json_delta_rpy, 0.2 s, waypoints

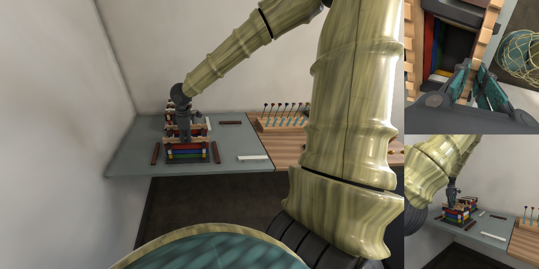R 606 -184 165, 0 0 -100, -92 40 0, 16. Base. Head -26 41. Camera 126 -38 622, 68 -33 -66, -44 -90 0

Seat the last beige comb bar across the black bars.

{"arm": {"position": {"x": -0.7, "y": 0.1, "z": -9.3}, "rotation": {"roll": 0.0, "pitch": -0.1, "yaw": 0.0}, "grip": 0.08}}
